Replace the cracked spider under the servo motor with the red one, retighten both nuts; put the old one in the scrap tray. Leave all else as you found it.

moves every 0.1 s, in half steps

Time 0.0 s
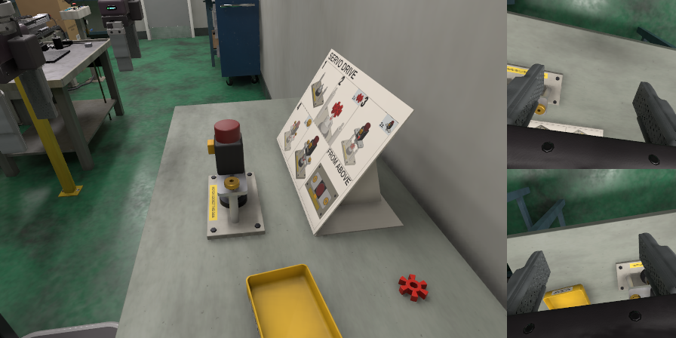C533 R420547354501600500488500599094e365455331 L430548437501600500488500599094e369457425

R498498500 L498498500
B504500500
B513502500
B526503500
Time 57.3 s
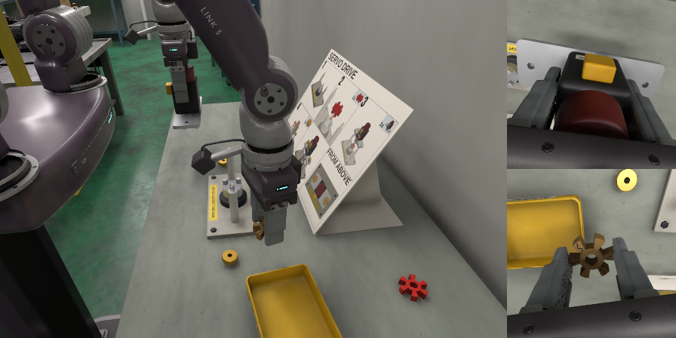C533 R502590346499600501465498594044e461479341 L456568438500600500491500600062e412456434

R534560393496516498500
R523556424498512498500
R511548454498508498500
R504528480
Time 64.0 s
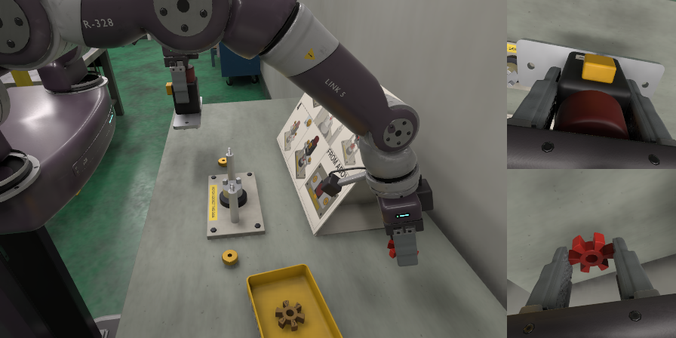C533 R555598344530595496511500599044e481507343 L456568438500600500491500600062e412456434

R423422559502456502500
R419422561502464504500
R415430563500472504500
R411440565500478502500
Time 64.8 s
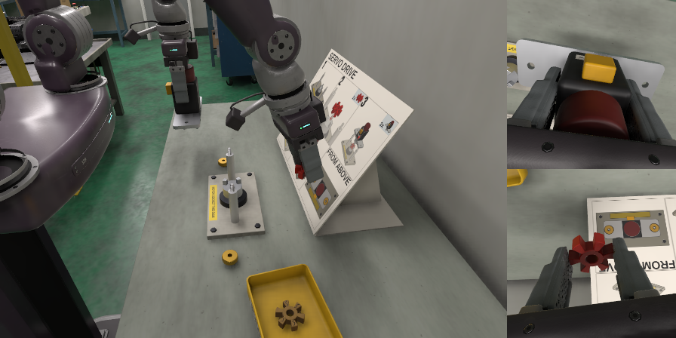C533 R519579373529595508471501596044e456476353 L456568438500600500491500600062e412456434

R399518574502474502500
R401526573502472502500
R401536573500472502500
R403542569500474502500
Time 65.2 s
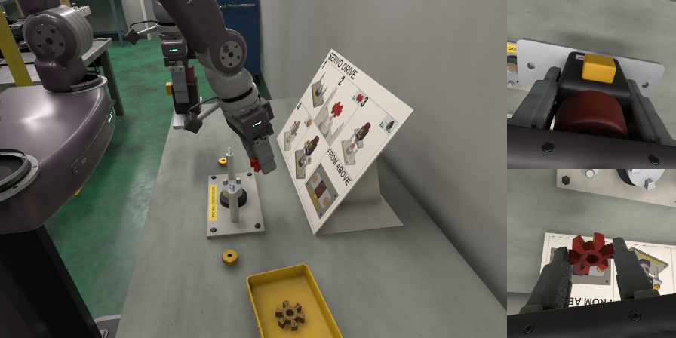C533 R502584386527596512455501589044e448474360 L456568438500600500491500600062e412456434

R409548567502478502500
R417550559502480502500
R439550543502486500500
R462544525502492500500
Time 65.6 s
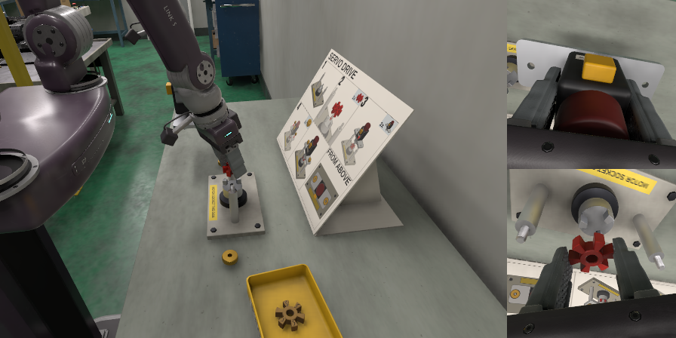C533 R486596399524596516443501582044e444479368 L456568438500600500491500600062e412456434

R480528510
hold
hold
hold
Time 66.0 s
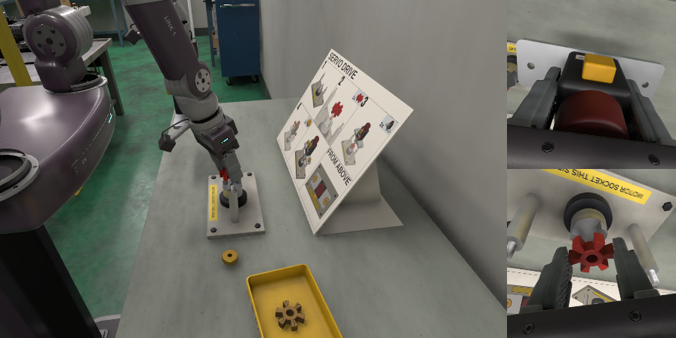C533 R484598400524596517442500582044e444482369 L456568438500600500491500600062e412456434

R500508498
R502518498
R502522498
R500520498
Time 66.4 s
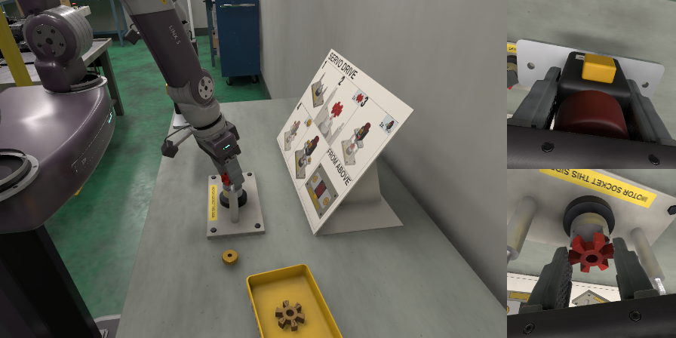C533 R485602400524596517442500582044e445485370 L456568438500600500491500600062e412456434

R498520498
R498518498
R498510498
hold
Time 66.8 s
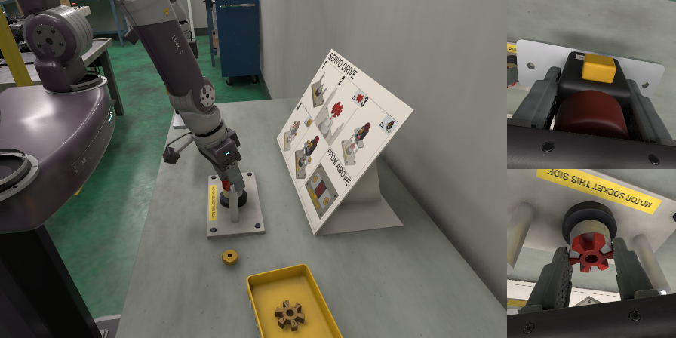C533 R485605400524596517442500582044e446489370 L456568438500600500491500600062e412456434

hold
hold
R496500498500500500514
hold
hold
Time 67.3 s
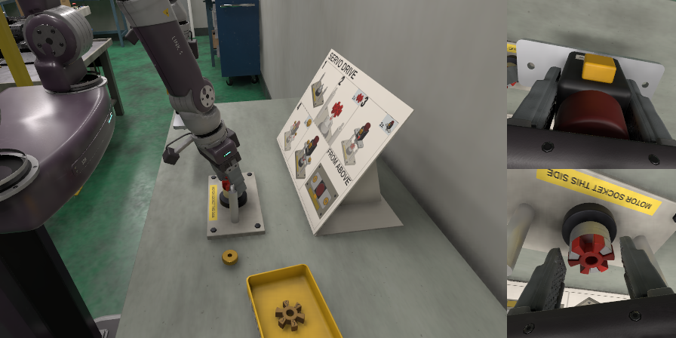C533 R485606400524596517442500582058e445489370 L456568438500600500491500600062e413456434

R498498498
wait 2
R498484498
R498458498
R502428490500502500500 L504484488
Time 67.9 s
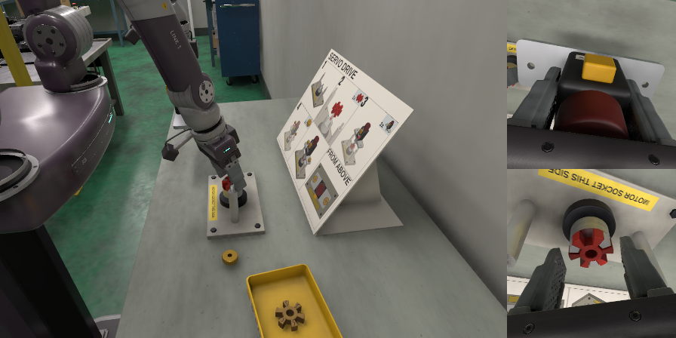C533 R485602400524596517442500582058e445485370 L456568438500600500491500600062e412456434

R510406476500504500500 L516476472
R523416448498510504500 L531466450
R541452413492520510500e523458460 L545458429e500500492
R546484391488528518488 L557462415
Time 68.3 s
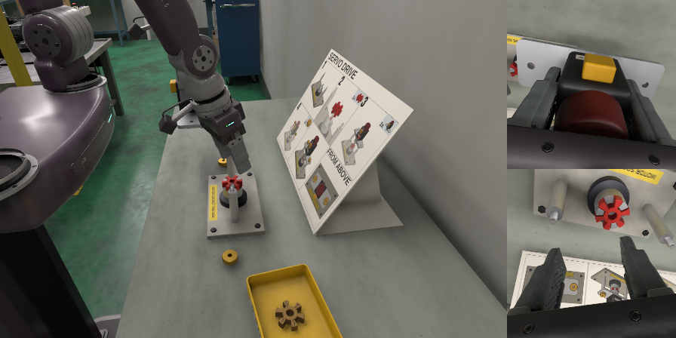C533 R490586390522597513449500586058e445472363 L462564429499600501491499600062e414456431

R538504379486534526500 L565474407
R510526384486530530500 L565498407
R472554398486518526500 L559522411
R451570415488490518500 L551542417
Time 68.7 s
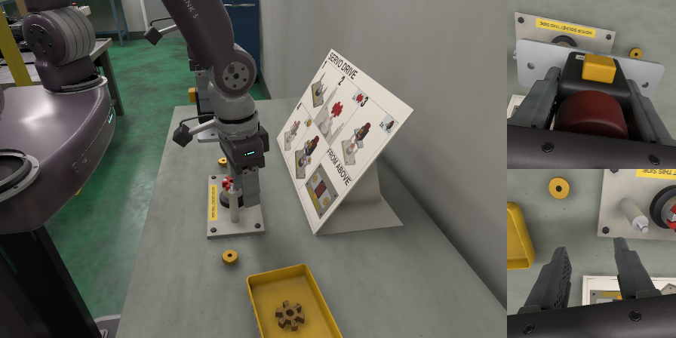C533 R492592367504600503466499594046e455475355 L475565410499600501491499600062e425460424

R445572433494450508500 L543554429
R455566451498434502500 L529556450
R470556468498448500500 L514548476
R482538484498470500500 L502530496
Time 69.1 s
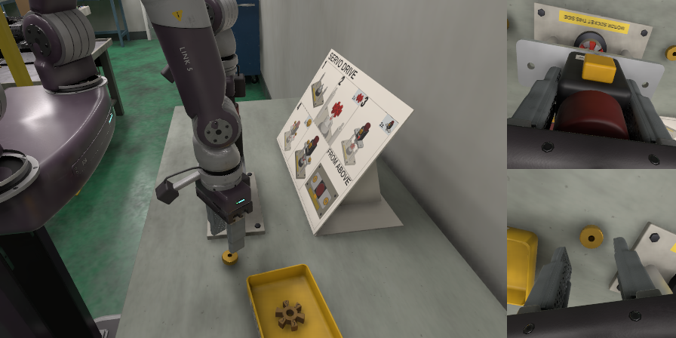C533 R484607356500600501435500576046e461483351 L482578399500600500491500600062e438469416

Le518504494
R496500500 L498492502
hold
hold
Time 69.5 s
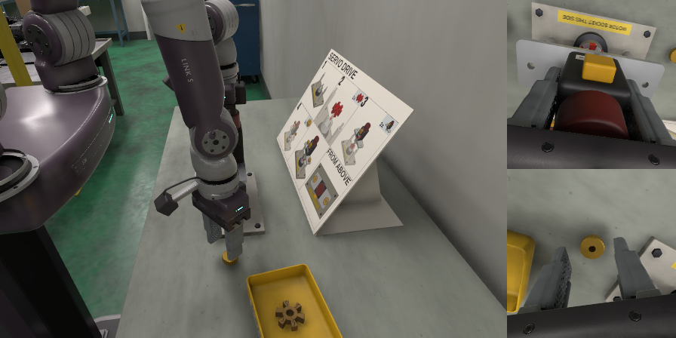C533 R483609355500600500431500572046e463485351 L482580399500600500491500600062e439470416

L498500500
L498508500
L496512500
L498510500
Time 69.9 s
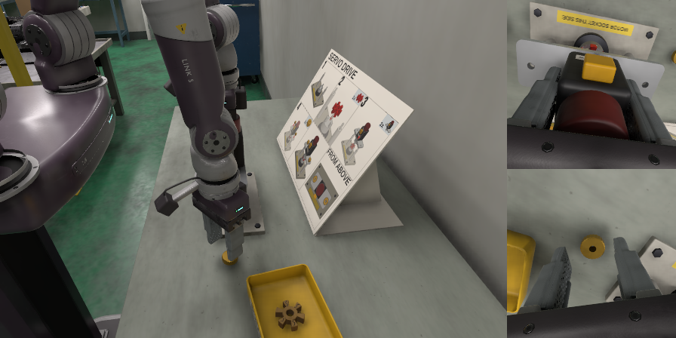C533 R483609355500600500431500572046e463485351 L482583399500600500491500600062e441471415

L496512500
L498510500
Le514502496
L496494500
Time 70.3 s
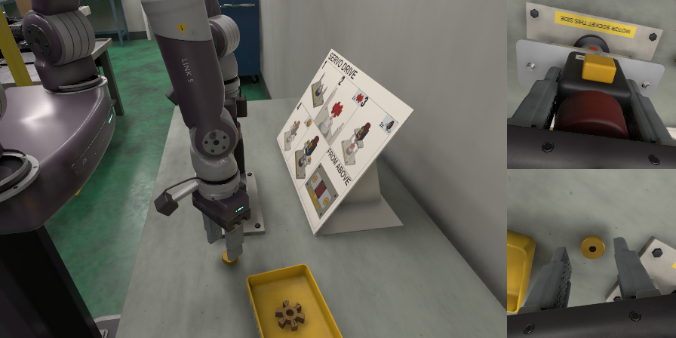C533 R483609355500600500431500572046e463485351 L482587399500600500491500600062e443473414

hold
hold
L498502500500500500516
hold
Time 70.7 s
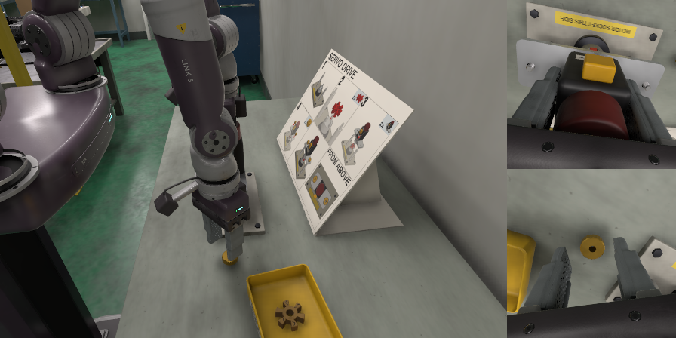C533 R483609355500600500431500572046e463485351 L482587399500600500491500600064e443473414

hold
hold
L496494502
L496472502
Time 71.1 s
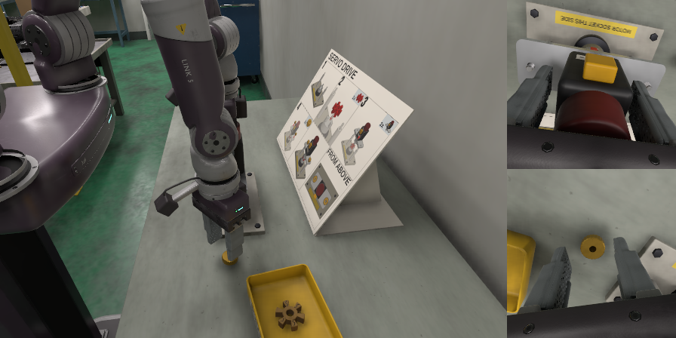C533 R483609355500600500431500572046e463485351 L482587399500600500491500600078e443473414

L496446502
L498414500
L494396504
L480410520500506500500
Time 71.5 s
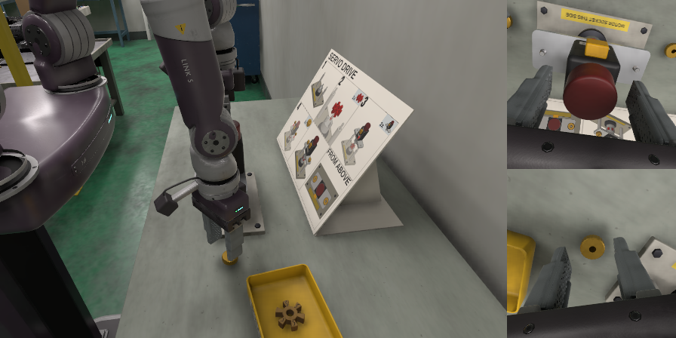C533 R483609355500600500431500572046e463485351 L482574399501600500491500600078e434465418

L463440541500514502500
L443484563500524502500
L431520579500530502468
L431538591502532502500
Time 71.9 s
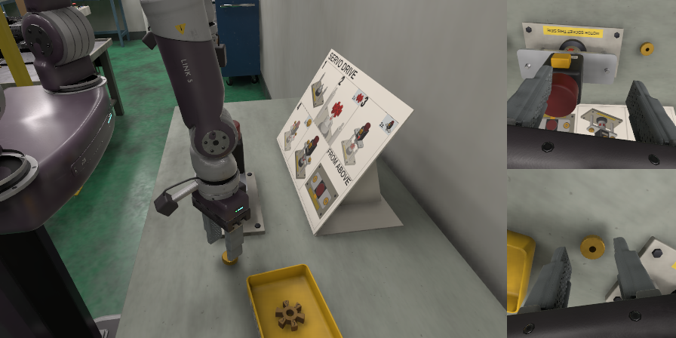C533 R483609355500600500431500572046e463485351 L472566411500600499506501600066e424459425

L447542595502534500500
L477562584502534500500
L505586572502534502500
L521602562502534502500
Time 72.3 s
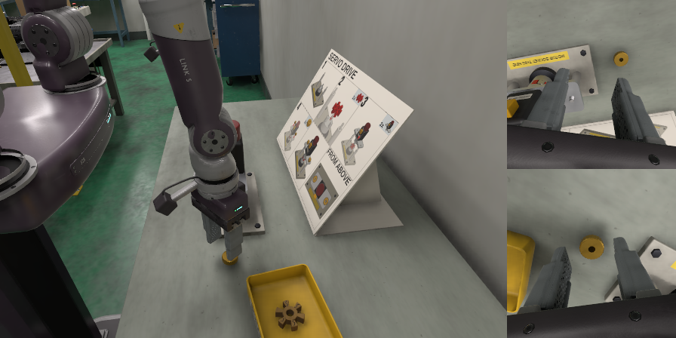C533 R483609355500600500431500572046e463485351 L466577427500600499528501596046e430463431

L525604556502532500500
Re498500500 L523604552502530498500e592572533
L519598546502528498500
L512580532502520498500
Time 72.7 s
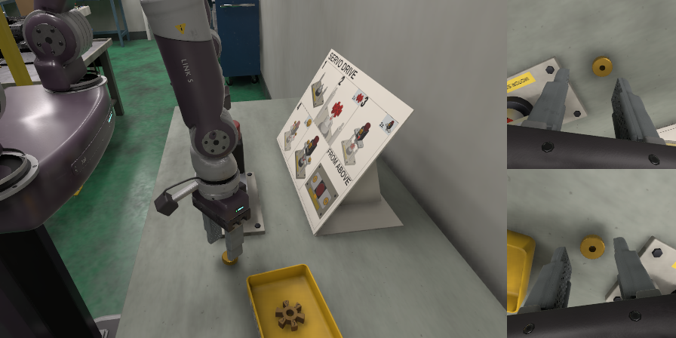C533 R483609355500600500431500572046e462485351 L472601440499600500551501586046e449478438

L506558518502512498500
L502532508
hold
L498500500500500498500
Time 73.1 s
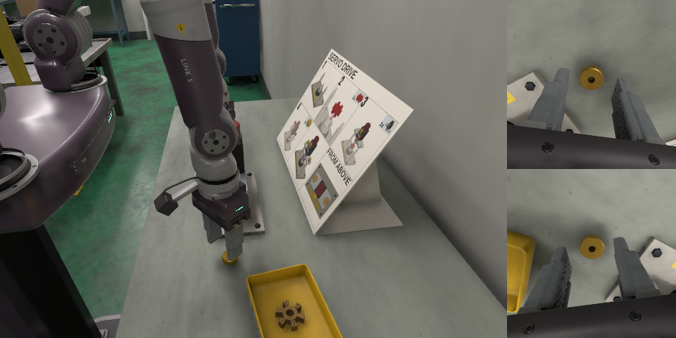C533 R483609355500600500431500572046e462485351 L473610442500600500555500583046e454485440

hold
hold
R502520500 L500518500
R502538502 L502538500
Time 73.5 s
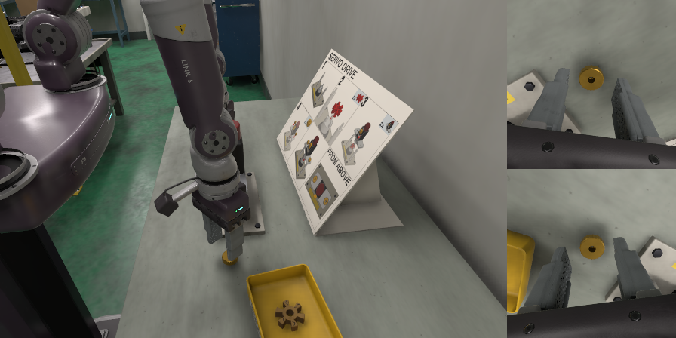C533 R483610355500600500431500572046e463486351 L473611442500600500555500583046e455486440

R502544502 L504544500
R500536500 L502534500
R498520500 L498518500
R496506500 L496506500
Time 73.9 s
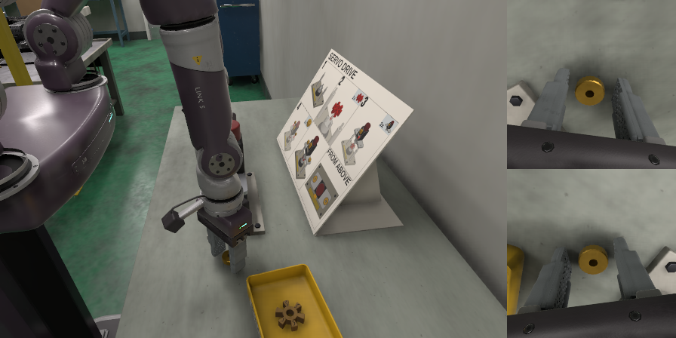C533 R484618355500600500431500572046e467493352 L474618442500600500555500583046e459493441

hold
hold
R500498500500500500460 L500498500500500500460
R500500500500500500460 L500500500500500500460
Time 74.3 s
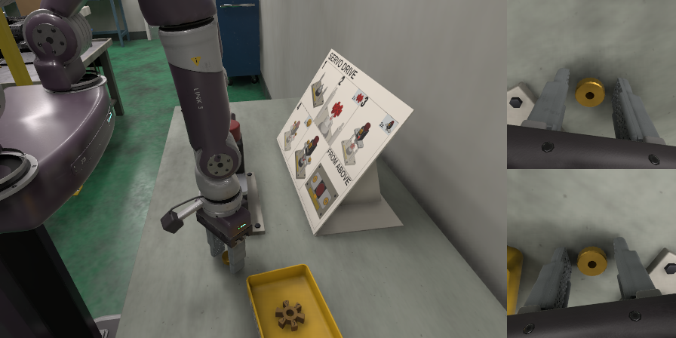C533 R484618356500600500431500572044e467493353 L474619442500600500555500583046e459493441

R498500498500500500460 L498500498500500500460
R498498498500500500490
R498498498500500500490
R498498500500500498490
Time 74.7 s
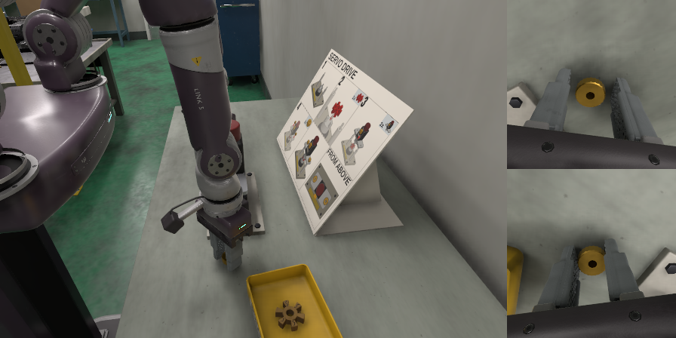C533 R484618355500600500431500572029e467493352 L474619442500600500555500583029e459493441

L498498500500500500471
R498498500500500500500
R498496500 L498494500
R498478500 L498476500
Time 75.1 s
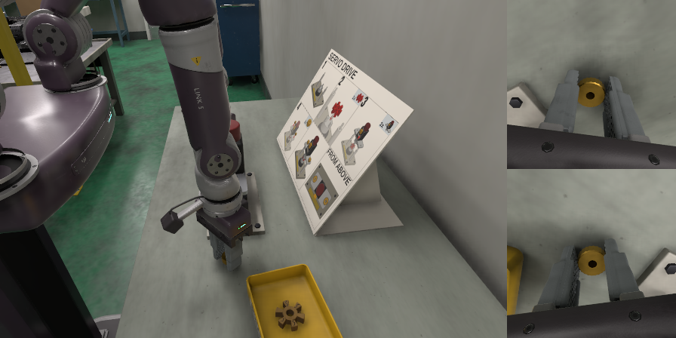C533 R484618356500600500431500572029e467493353 L474619442500600500555500583029e459493441

R498460500 L498458500
R498452498 L498452500
R498456498 L498456500
R498472500 L498472500
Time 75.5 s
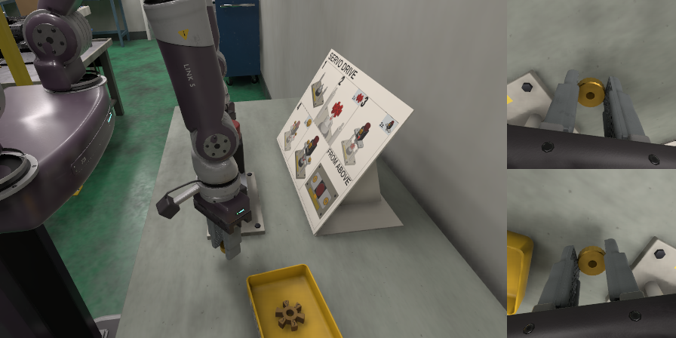C533 R483609355500600500431500572029e463485351 L474610442500600500555500583029e454485440

R500490500
hold
hold
R498484508500478500500 L500486492
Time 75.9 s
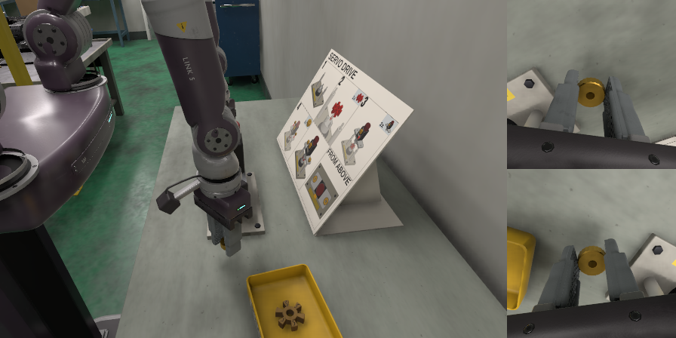C533 R484608355500600500431500572029e462485351 L474609442500600500555500583029e453484440

R500468518500452500500 L502472482
R502454530502426500500 L506456474
R503446538502410500500 L508446468
R505442544500402500500 L509440458
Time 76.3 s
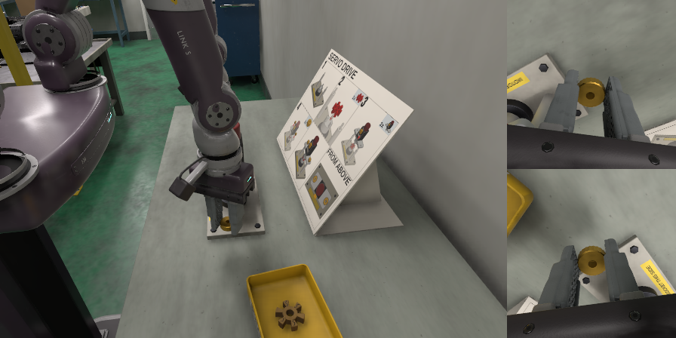C533 R485600361500600500405500531029e457478354 L475601437500600500555500583029e449478436

R505444546500400500500 L513438450
R507446550500400502500 L515440444
R507450552502400502500 L517444442
R507452554502400502500 L517452444
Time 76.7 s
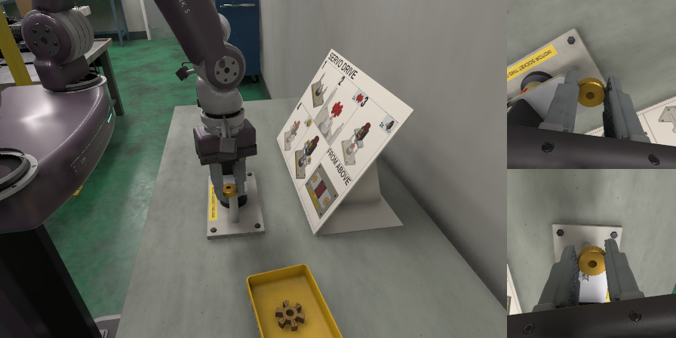C533 R486588372500600499409500459029e451472358 L478588426500600501555499583029e443471429

R507460552502406500500 L513462448
R505480540502428500500 L509486464
R500500524502456500500 L504506482
R500504512500478500500
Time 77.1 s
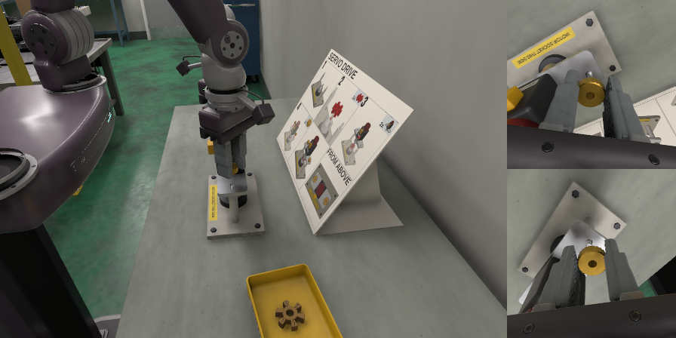C533 R487584380500600500440500420029e449471361 L481584419500600500555500583029e442470425

L500502498
hold
R498498498
hold
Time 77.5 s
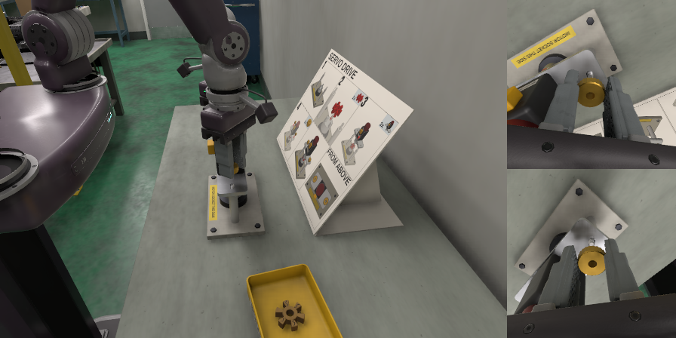C533 R487584381500600500445500416029e449472362 L481585418500600500555500583029e442470425

hold
R498514500 L498514498
R498528502 L498526498
R498528502 L498526498
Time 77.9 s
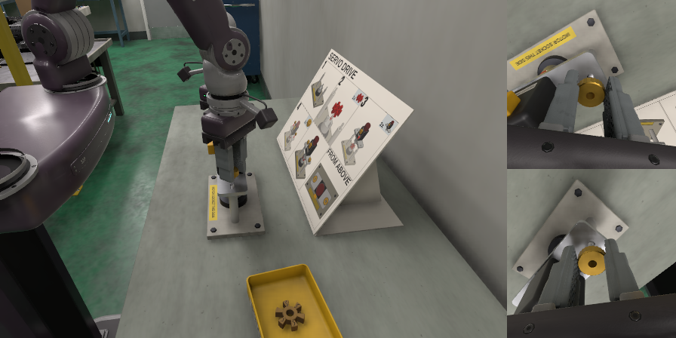C533 R487586381500600499445499416029e451474363 L481587418500600500555500583029e444472425

R498520500 L500518500
R496516500 L498516500
R496512500 L498514500
R498506500 L498508498
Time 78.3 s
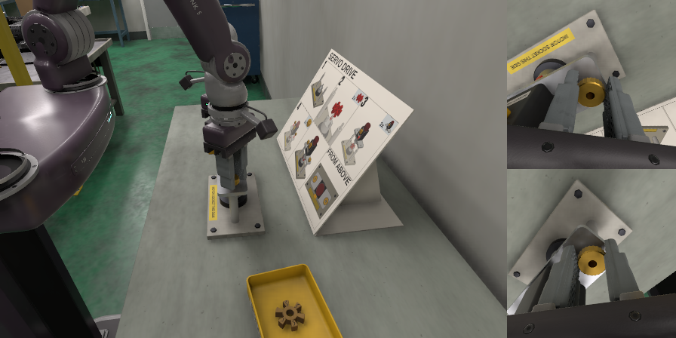C533 R487591381500600499445500416029e453476364 L481592418500600500555500583029e446474424

hold
hold
R498502498500550500500 L500502500500550500500
R496502496500600500500 L502502502500600500500
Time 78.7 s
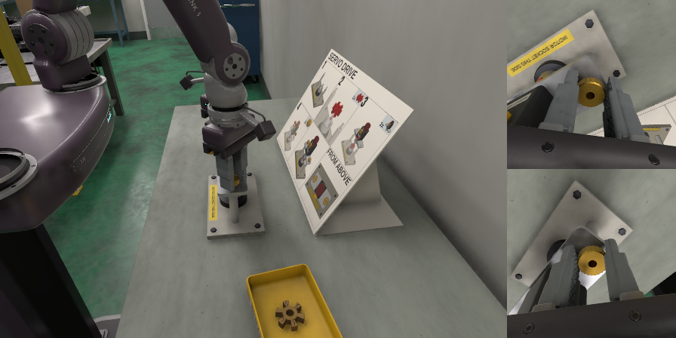C533 R487592381500600500443500418029e453476364 L481592418500600500558500582028e447474424

R494502496500622498500 L504502502500622500500
R494502496500624498500 L504502502500622500500
R492502498500624500500 L506502500498624500500
R492502500500624500500 L506502498498624500500
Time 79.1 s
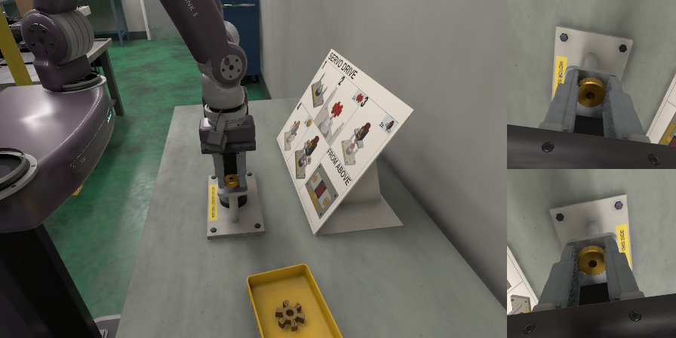C533 R486592381500600500400500503029e452476363 L482592419500600500600500497028e447475425

R492502502500622500500 L504502496500622500500
R492502502500614500500 L504502496500614500500
R494502502500574500500 L502502496500574500500
R496502500500522500515 L500502498500522500514
